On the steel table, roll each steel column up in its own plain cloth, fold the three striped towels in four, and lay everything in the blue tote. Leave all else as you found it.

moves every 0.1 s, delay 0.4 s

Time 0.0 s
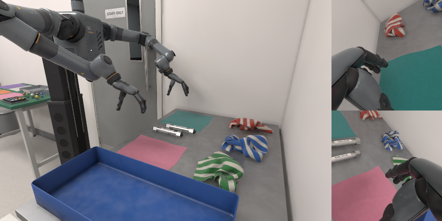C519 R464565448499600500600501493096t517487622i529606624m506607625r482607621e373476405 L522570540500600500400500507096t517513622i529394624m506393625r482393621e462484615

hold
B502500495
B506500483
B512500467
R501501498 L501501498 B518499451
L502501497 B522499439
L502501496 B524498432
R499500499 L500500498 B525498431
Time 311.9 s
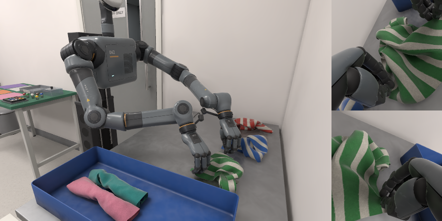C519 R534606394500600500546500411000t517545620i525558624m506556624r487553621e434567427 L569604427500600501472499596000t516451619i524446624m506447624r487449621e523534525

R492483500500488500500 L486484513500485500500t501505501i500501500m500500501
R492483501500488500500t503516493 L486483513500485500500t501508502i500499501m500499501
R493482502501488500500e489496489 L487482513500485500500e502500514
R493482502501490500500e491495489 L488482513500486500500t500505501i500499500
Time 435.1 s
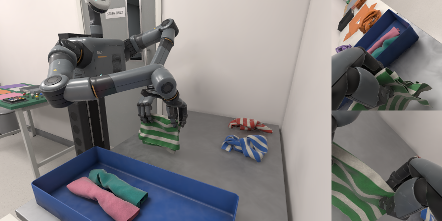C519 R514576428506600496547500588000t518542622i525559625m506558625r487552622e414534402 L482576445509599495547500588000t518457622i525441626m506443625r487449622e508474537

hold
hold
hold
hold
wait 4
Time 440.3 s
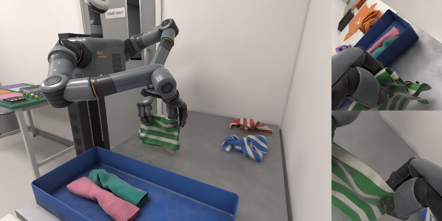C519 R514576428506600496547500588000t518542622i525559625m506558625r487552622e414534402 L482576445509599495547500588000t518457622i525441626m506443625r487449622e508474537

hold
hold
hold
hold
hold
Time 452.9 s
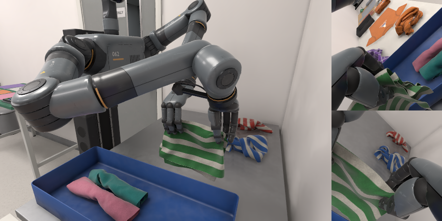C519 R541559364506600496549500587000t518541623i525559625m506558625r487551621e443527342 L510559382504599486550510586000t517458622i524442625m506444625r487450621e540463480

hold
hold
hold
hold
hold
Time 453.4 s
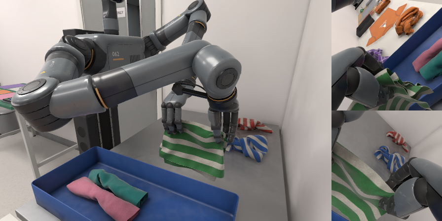C519 R541559364506600496549500587000t518541623i525559625m506558625r487551621e443527342 L510559382504599486550510586000t517458622i524442625m506444625r487450621e540463480

hold
hold
hold
hold
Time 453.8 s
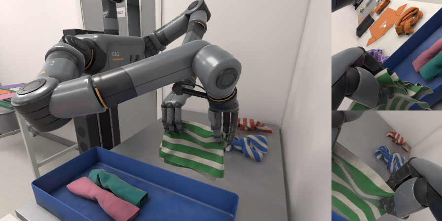C519 R541559364506600496549500587000t518541623i525559625m506558625r487551621e443527342 L510559382504599486550510586000t517458622i524442625m506444625r487450621e540463480

hold
hold
hold
hold
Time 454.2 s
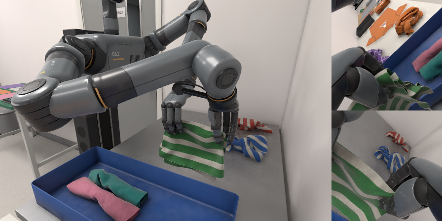C519 R541559364506600496549500587000t518541623i525559625m506558625r487551621e443527342 L510559382504599486550510586000t517458622i524442625m506444625r487450621e540463480

hold
hold
hold
hold
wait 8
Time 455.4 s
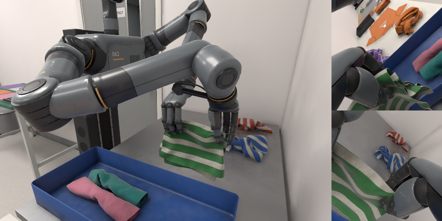C519 R541559364506600496549500587000t518541623i525559625m506558625r487551621e443527342 L510559382504599486550510586000t517458622i524442625m506444625r487450621e540463480

hold
hold
hold
hold
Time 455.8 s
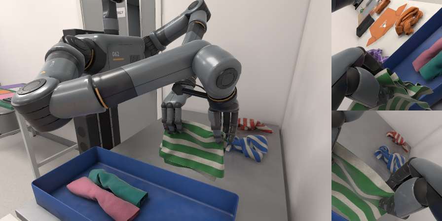C519 R541559364506600496549500587000t518541623i525559625m506558625r487551621e443527342 L510559382504599486550510586000t517458622i524442625m506444625r487450621e540463480

hold
hold
hold
hold
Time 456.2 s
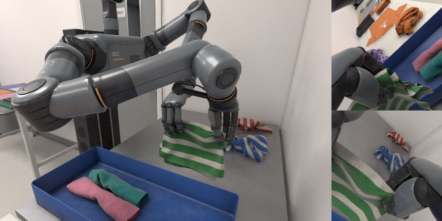C519 R541559364506600496549500587000t518541623i525559625m506558625r487551621e443527342 L510559382504599486550510586000t517458622i524442625m506444625r487450621e540463480

hold
hold
hold
hold
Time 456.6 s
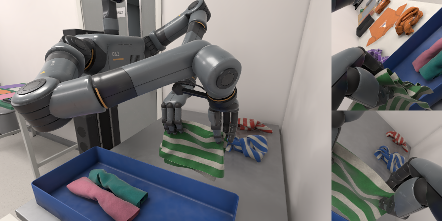C519 R541559364506600496549500587000t518541623i525559625m506558625r487551621e443527342 L510559382504599486550510586000t517458622i524442625m506444625r487450621e540463480

hold
hold
hold
hold
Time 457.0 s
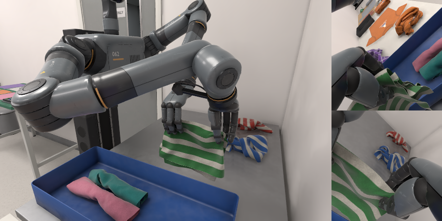C519 R541559364506600496549500587000t518541623i525559625m506558625r487551621e443527342 L510559382504599486550510586000t517458622i524442625m506444625r487450621e540463480

hold
hold
hold
hold
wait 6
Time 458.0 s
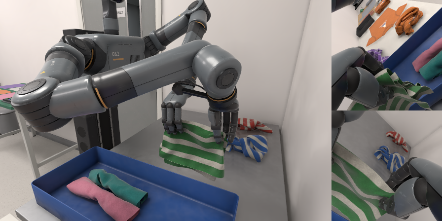C519 R541559364506600496549500587000t518541623i525559625m506558625r487551621e443527342 L510559382504599486550510586000t517458622i524442625m506444625r487450621e540463480

hold
hold
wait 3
R495503488499500499500 L495503487
R491507475499499498500 L490506473500499501500
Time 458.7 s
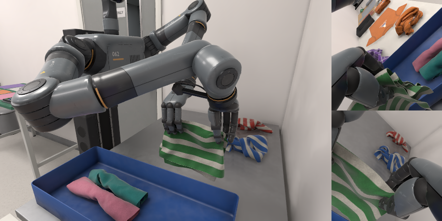C519 R541559364506600496549500587000t518541623i525559625m506558625r487551621e443527342 L510559382504599486550510586000t517458622i524442625m506444625r487450621e540463480

R489511471499499497500 L488509469
R490513474499499497500 L489510472500499500500
R492514480499499497500 L493511479500499500500
R495515487498499497500 L495513485500499501500
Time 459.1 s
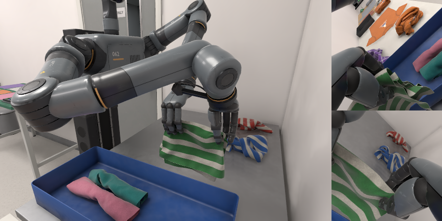C519 R540560361507600495549501587000t518541623i525559625m506558625r487551621e440527341 L509560378504599486550510586000t517458622i524442625m506444625r487450621e538465474

R497517493 L497516491
R497521495 L498520494
R498525496 L499524496
R499527498 L499526497
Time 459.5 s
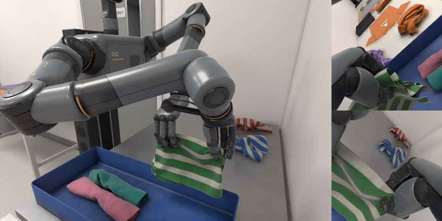C519 R536565351511599495548499588000t518541623i525559625m506558625r487551621e436528341 L505564368503599487549510587000t517458622i524442625m506444625r487449621e536469467

R499524498 L499524497
R498521496 L498521497
R495515492501500499500 L495516492
R493511488 L492511487501500499500
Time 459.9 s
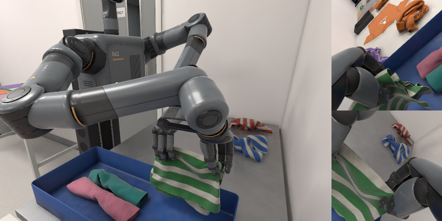C519 R535574348512599493548500588000t518541623i525559625m506558625r487551621e434532342 L504573365503599487548510587000t517458622i524442625m506444625r487449621e539481464

R490509482501500499500 L489508482
R487508477501499499500 L487507478501500499500
R487508476502499500500 L487507477501499499500
R488509477502500500500 L488508477501499499500
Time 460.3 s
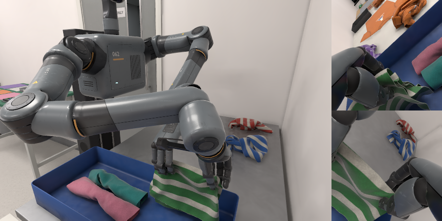C519 R534583346513599494547500588000t518541623i525559625m506558625r487551621e433535343 L503582363503599487548510587000t517458622i524442625m506444625r487449621e541492462

R488513479502500499500 L488512478501500499500e476510478
R489516480 L488516479501500499500e483524484
R491518482501500499500 L490519481502500499500e488533489
R492519485502500499500e503502501 L492519484502500499500e488535492
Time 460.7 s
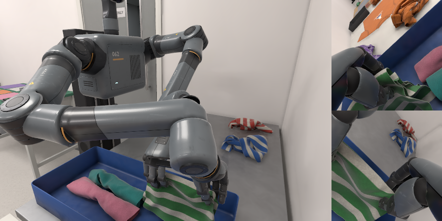C519 R529587337514599496547497588000t518541623i525559625m506558625r487551621e431535343 L498586354504599489548508587000t517458622i524442625m506444625r487449621e532492452

R494518488 L494518488502499499500e490534495
R496515491 L495516491e491528497
R496515494500499500500 L496515493501500499500e490525498
R497514494 L497514494501500498500e490525499
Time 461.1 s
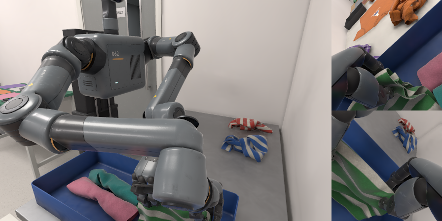C519 R524593328515599498547494588000t518541623i525559625m506558625r487551621e431536344 L493592345505600492548505588000t517458622i524442625m506444625r487449621e524500444

R498513496501500499500 L498513496e492521500
R499512498 L499512498501500499500e492516499
R499507499 L500507499
R500502500
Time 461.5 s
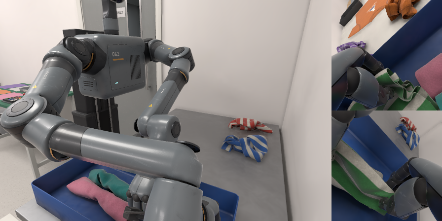C519 R522601324516599500546493588000t518542623i525559625m506558625r487551621e433538344 L491600341506600494548502588000t517458622i524442625m506444625r487449621e519513442

R500500500
hold
hold
Rt502517493 L499501500m500506497
